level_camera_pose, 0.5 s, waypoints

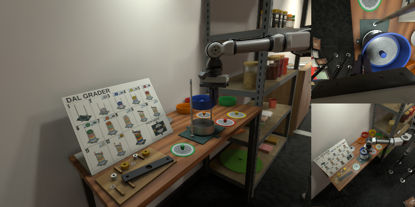R 237 250 738, 0 100 -1, -82 1 57, 4. Base. Camera 407, -3 30 95, 100 9 0
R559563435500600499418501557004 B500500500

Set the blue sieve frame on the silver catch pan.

R560579434501600499418501558000
